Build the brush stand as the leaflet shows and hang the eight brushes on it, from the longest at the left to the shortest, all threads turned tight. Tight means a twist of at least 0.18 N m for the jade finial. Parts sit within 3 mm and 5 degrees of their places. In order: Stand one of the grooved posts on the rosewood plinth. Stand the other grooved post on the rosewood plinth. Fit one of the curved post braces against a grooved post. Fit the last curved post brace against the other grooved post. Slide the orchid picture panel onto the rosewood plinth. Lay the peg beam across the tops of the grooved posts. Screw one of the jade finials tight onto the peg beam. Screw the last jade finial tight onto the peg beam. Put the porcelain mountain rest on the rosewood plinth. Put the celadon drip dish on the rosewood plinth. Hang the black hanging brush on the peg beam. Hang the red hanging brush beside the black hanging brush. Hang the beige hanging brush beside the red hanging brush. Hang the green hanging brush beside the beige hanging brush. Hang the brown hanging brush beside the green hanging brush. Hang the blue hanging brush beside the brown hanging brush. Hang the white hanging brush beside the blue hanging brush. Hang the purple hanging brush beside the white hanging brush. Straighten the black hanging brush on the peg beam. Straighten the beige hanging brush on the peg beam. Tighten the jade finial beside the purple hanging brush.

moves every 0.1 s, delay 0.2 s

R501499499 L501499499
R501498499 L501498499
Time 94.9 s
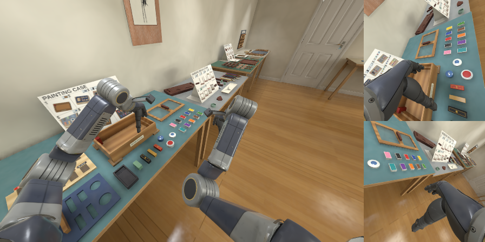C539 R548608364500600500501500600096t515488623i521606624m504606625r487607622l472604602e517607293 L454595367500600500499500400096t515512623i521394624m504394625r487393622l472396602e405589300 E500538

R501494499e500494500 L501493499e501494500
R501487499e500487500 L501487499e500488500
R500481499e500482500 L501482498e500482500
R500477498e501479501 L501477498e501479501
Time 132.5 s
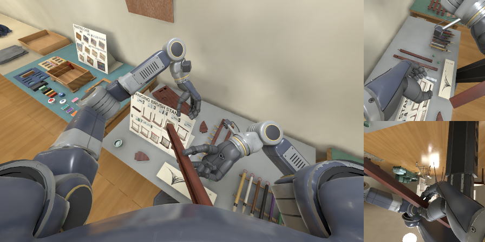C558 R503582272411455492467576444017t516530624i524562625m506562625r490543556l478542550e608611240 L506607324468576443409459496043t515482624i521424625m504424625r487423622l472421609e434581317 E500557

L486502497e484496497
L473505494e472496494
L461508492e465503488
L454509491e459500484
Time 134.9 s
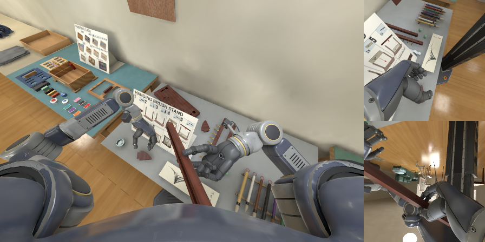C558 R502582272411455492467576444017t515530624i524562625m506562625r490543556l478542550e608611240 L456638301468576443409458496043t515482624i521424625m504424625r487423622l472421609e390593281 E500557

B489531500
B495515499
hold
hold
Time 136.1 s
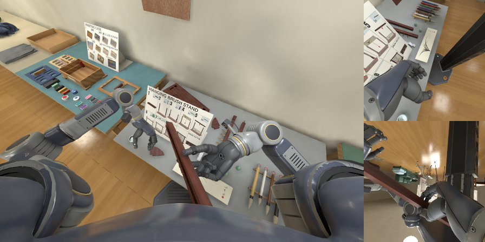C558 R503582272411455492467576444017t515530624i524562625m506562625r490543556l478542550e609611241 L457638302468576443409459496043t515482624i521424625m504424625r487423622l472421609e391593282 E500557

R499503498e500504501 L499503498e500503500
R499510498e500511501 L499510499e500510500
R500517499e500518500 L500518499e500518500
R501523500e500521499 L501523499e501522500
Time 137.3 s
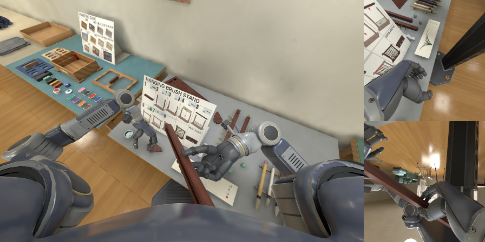C558 R503583272411455492467576444017t516530624i524562626m506562625r490543556l478542550e609610240 L457639302468576443409459496043t515482624i521424625m504424625r487423622l472421609e391593282 E500557

hold
hold
hold
R502500509
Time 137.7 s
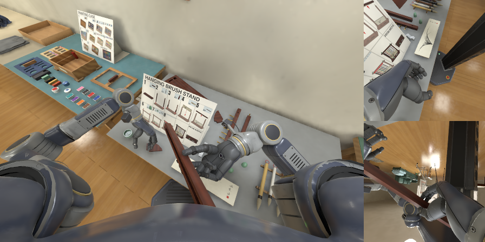C558 R503582272411455491467576444017t516530624i524562626m506562625r490543556l478542550e609611241 L457638302468576443409459496043t515482624i521424625m504424625r487423622l472421609e391593282 E500557

R504501520
R505501528
R505501533
R506501536
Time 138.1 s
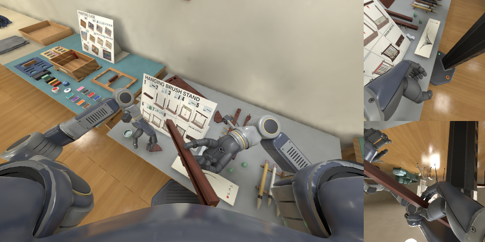C558 R505583280411456491468576444017t516530624i524562626m506562625r490543556l478542550e609611247 L457638302468576443409459496043t515482624i521424625m504424625r487423622l472421609e391593282 E500557

R507500537 L500499499
R508495537
R509488537499501500500
R511479536
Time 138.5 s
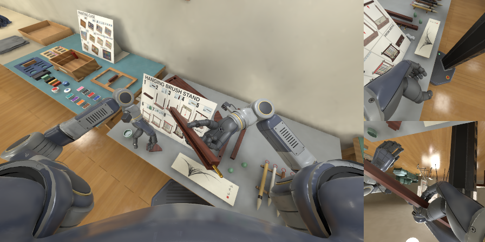C558 R508582297411456491468576444017t516530624i524562626m506562625r490543556l478542550e609609259 L457638302468576443409459496043t515482624i521424625m504424625r487423622l472421609e391593282 E500557

R512471535499502501500
R513465534498502501500
R513463534497502500500e505472529
R514467535496503500500e504472525
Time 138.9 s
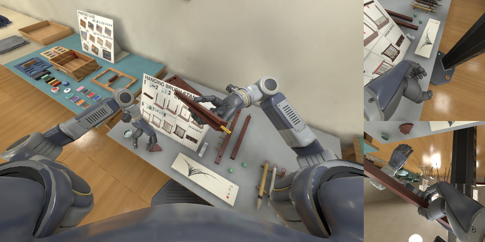C558 R514570313411455494467575443017t516530624i524562626m506562625r490543556l478542550e611600273 L457638302468576443409459496043t515482624i521424625m504424625r487423622l472421609e391593282 E500557

R515472537494504501500e501477520
R516481539491506501500
R517489541488507500500
R518498543486509500500
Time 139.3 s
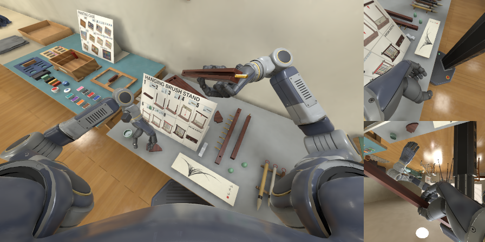C558 R521559330410456503464569438017t516530624i524562626m506562625r490543556l478542550e612589282 L457638302468576443409459496043t515482624i521424625m504424625r487423622l472421609e391593282 E500557

R518507543485510500500
R517513542485509500500
R517518541485509500500e490504510
R515524539485510500500e489508509
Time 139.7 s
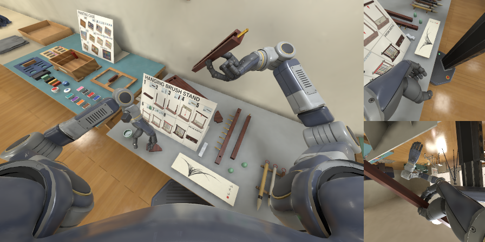C558 R528560348412458522456556430017t516530624i524562626m506562625r490543556l478542550e611587285 L457638301468576443409459496043t515482624i521424625m504424625r487423622l472421609e391593282 E500557

R514528536485510500500t500514495m500495498e491505508
R513532532484509499500
R512535528484509499500
R510538525484510499500
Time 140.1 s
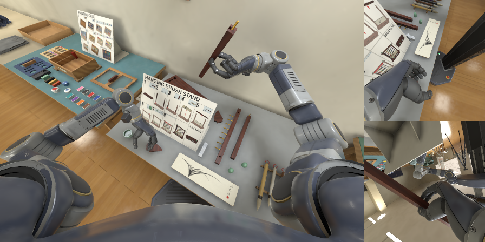C558 R536574367417467545445537425017t515530624i524562626m507562625r490543556l478542550e606589290 L457638301468576443409459496043t515482624i521424625m504424625r487423622l472421609e391593281 E500557

R509540524484510500500
R508541523484510500500
R508541522484510499500
R508538521485509499500
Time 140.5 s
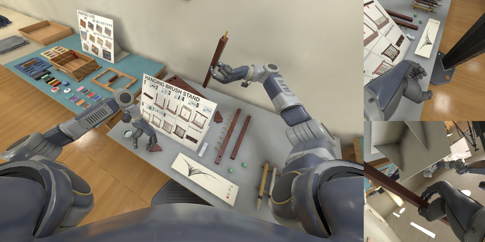C558 R540590378424478561436520426017t515530624i524562626m507563625r490543556l478542550e603592290 L457638301468576443409459496043t515482624i521424625m504424625r487423622l472421609e391593281 E500557

R508536519486508499500
R506530515489507499500
R504524511493505500500e486507507
R502518506496503500500e488507505
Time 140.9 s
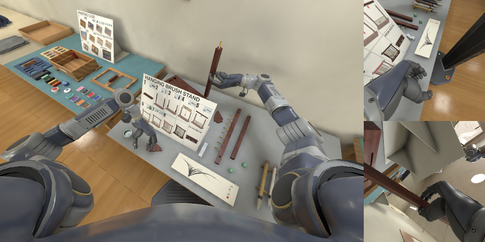C558 R544607388432494573427505432017t515530624i524562626m507563625r490543556l478542550e599595293 L457638301468576443409459496043t515482624i521424625m504424625r487423622l472421609e391593281 E500557

R500513501t501513496e491505503
R500507499499501500500
R500505499
R500503499
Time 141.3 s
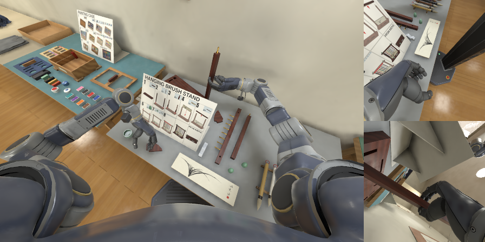C558 R545615390435498576424501435017t515530624i524562626m507563625r490543556l478542550e594598295 L457637301468576443409459496043t515482624i521424625m504424625r487423622l472421609e391593281 E500557

hold
hold
hold
R500499498
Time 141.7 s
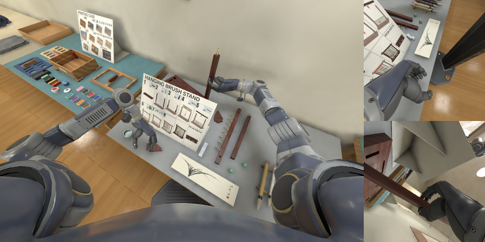C558 R545616391435499576424501435017t515530624i524562626m507563625r490543556l478542550e593598295 L457638301468576443409459496043t515482624i521424625m504424625r487423622l472421609e391593281 E500557

R501500498498499500500
R501502497
R500501498498499500500
R500500498
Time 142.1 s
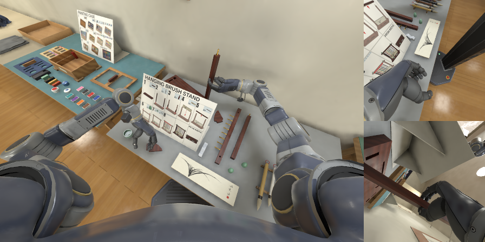C558 R545617390435500576424500435017t515530624i524562626m507563625r490543556l478542550e593598296 L457638301468576443409459496043t515482624i521424625m504424625r487423622l472421609e391593281 E500557

hold
hold
R499500498500500501500
hold
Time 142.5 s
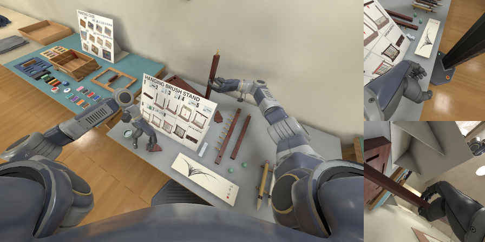C558 R546617390434501575425499434017t515530624i524562626m507563625r490543556l478542550e593598296 L457638301468576443409459496043t515482624i521424625m504424625r487423622l472421609e391593281 E500557

hold
R500499499
Rt502513497
hold
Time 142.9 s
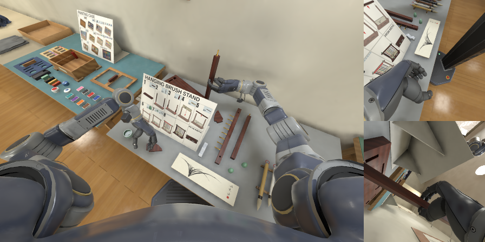C558 R545618390434500575425498434017t515530624i524562626m507563625r490543556l478542550e593598296 L457638301468576443409459496043t515482624i521424625m504424625r487423622l472421609e391593281 E500557

hold
hold
R500498498500501500500
hold
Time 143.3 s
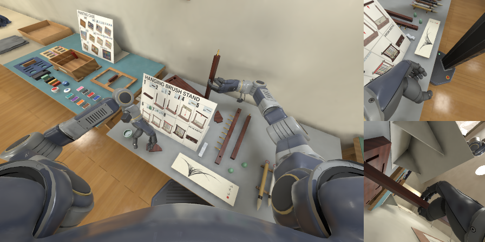C558 R545618390434500575425498434017t516530624i524562626m507562625r490543556l478542550e592598296 L457638301468576443409459496043t515482624i521424625m504424625r487423622l472421609e391593281 E500557

hold
R499499499501501499500
hold
R500499498500500500500
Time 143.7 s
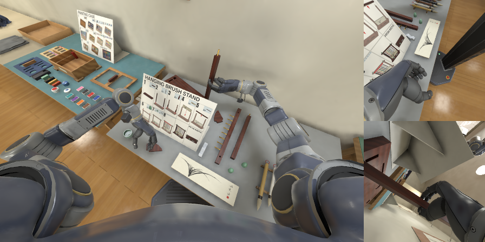C558 R545618390435500576424499435017t516530624i524562626m507562625r490543556l478542550e593599295 L457638301468576443409459496043t515482624i521424625m504424625r487423622l472421609e391593281 E500557

hold
hold
R500498499
R500498499501501499500
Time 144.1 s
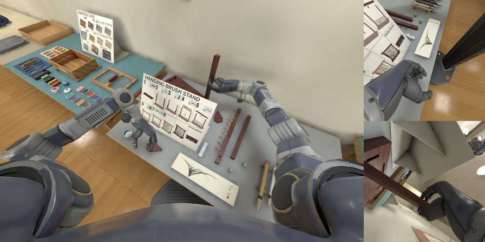C558 R545618390435501576424499435017t516530624i524562626m507562625r490543556l478542550e593599295 L457638301468576443409459496043t515482624i521424625m504424625r487423622l472421609e391593281 E500557

hold
hold
hold
hold
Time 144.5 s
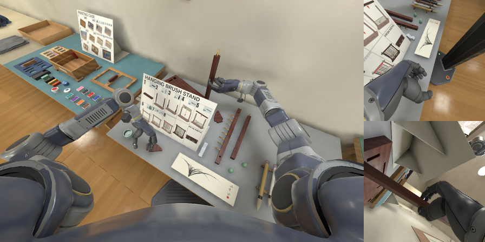C558 R546617390436501577423500436017t516530624i524562626m507562625r490543556l478542550e594599295 L457638301468576443409459496043t515482624i521424625m504424625r487423622l472421609e391593281 E500557

R499499498
R499500498
R500502498
R500503499
R499503499
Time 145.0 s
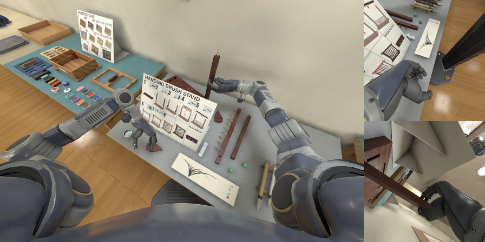C558 R545618390436501577423500436017t516530624i524562626m507562625r490543556l478542550e594599294 L457638301468576443409459496043t515482624i521424625m504424625r487423622l472421609e391593281 E500557

R499504498500499500500
R500506498
R500499499500500500500
hold
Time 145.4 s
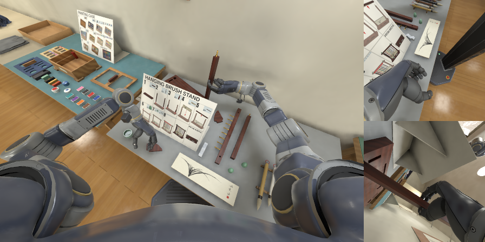C558 R545619390435500576424500435017t514530624i524562626m507562625r490543556l478542550e593599295 L457638301468576443409459496043t515482624i521424625m504424625r487423622l472421609e391593282 E500557

hold
hold
hold
hold
R500497498
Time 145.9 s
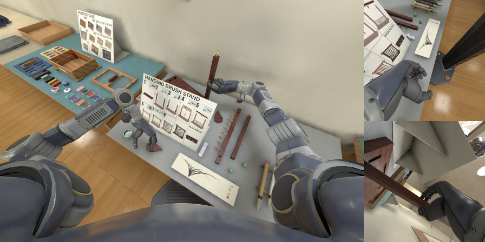C558 R545619390435500576424500435017t515530624i524562626m507562625r490543556l478542550e593599295 L457638301468576443409459496043t515482624i521424625m504424625r487423622l472421609e391593281 E500557

R500495499t504514496m499495498
R500494499
R500494498
R500496498
hold
